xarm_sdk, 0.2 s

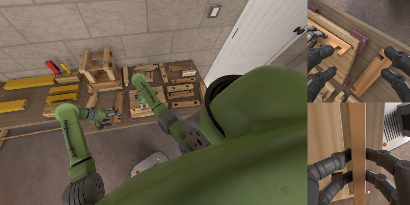R 461 -181 90, -24 5 -97, -90 36 24, 9, tips 18 -13 146, 18 13 146, -18 13 146, -18 -13 145. L 444 39 200, 0 -50 -87, 0 87 -50, 69, tips 18 43 146, 18 -43 146, -18 -42 147, -18 42 146. Base. Head -31 59. Camera 91 -35 834, 44 -26 -86, -51 -86 0
right.set_servo_cartesian([460.9, -180.8, 90.0, 165.9, -2.5, -111.1])
right.set_gripper_position(62)
right.move_thumb(18.4, -12.5, 145.7)
right.move_index(18.4, 12.7, 145.7)
right.move_middle(-18.4, 12.5, 145.7)
right.move_ring(-18.4, -12.8, 145.3)
left.set_servo_cartesian([443.6, 39.1, 199.6, -150.1, -0.3, 179.9])
left.set_gripper_position(466)
left.move_thumb(18.5, 42.7, 146.0)
left.move_index(18.4, -42.5, 146.1)
left.move_middle(-18.4, -42.4, 146.6)
left.move_ring(-18.4, 42.3, 146.3)
base.move(0.0, 0.0, 0.0)
head.move(-30.8, 59.4)

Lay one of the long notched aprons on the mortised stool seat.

right.set_servo_cartesian([460.8, -181.4, 85.2, 166.1, -2.7, -111.2])
right.set_gripper_position(0)
right.move_thumb(18.4, 13.9, 130.1)
right.move_index(18.4, -24.4, 121.8)
right.move_middle(-18.4, -24.4, 121.8)
right.move_ring(-18.4, 22.9, 122.6)
left.set_servo_cartesian([443.8, 39.1, 199.5, -150.1, -0.3, 179.9])
left.set_gripper_position(469)
left.move_thumb(18.4, 42.8, 146.0)
left.move_index(18.4, -42.8, 146.1)
left.move_middle(-18.4, -42.7, 146.6)
